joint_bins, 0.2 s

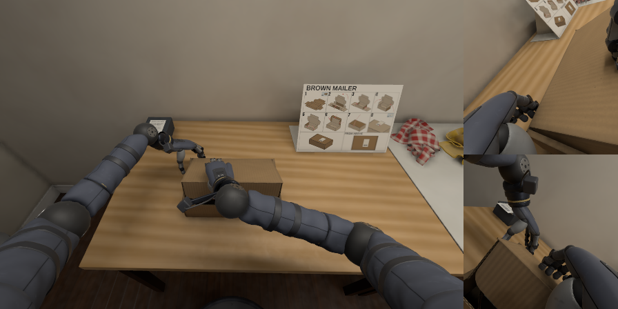R joints 38 15 -71 112 -6 -79 63, 490 63 935, 30 11 -95, 92 24 32, 71, tips 15 3 124, 21 90 125, 4 88 125, -13 89 122, -27 87 110. L joints 46 26 -41 61 76 -64 -30, 623 156 860, -18 -18 -97, -70 72 0, 80, tips 15 1 125, 21 -95 126, 4 -94 126, -12 -95 121, -28 -95 107. Torso joints 759. Base. Head 0 48. Camera 127 0 1469, 67 0 -74, 0 -100 0

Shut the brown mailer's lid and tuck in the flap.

124 129 126 126 122 133 131 150 128 129 128 129 127 128 129 128 128 128 128 128 128 128 128 128 128 128 127 128 128 128 213 128 128 128 128 128 128 128 128 128 128 128 128 128 128 128 128 128 128 128 128 128
